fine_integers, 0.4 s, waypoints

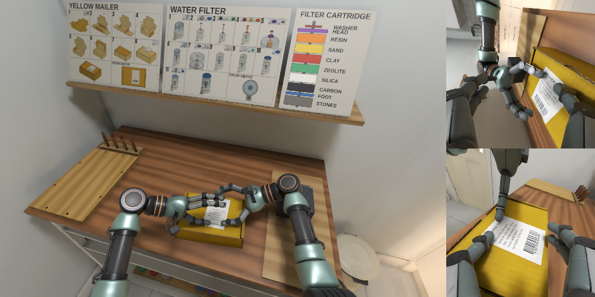R 520 0 957, -3 91 -42, 96 14 24, 89, tips 0 -54 146, 12 52 147, -12 53 147. L 470 31 1002, 9 -92 -37, -3 37 -93, 110, tips 0 64 145, 12 -63 147, -12 -63 147. Base. Head 0 41. Camera 136 -1 1563, 75 0 -66, 0 -100 0
51954,-2,95651,-13050,-17692,-11103,8940,0,-5381,14597,1151,5224,14715,-1151,5313,14709,46976,3148,100176,-1188,25486,-17250,10972,0,6416,14545,1152,-6259,14677,-1151,-6273,14697,0,0,0,-5,7204

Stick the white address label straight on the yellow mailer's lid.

51859,14,95261,-13041,-17791,-11124,9473,0,-5852,14532,1152,5260,14713,-1152,5349,14706,49470,3947,99895,-1236,25555,-17220,11985,0,7450,14251,1151,-6291,14670,-1152,-6306,14690,3,5,1,1,7206
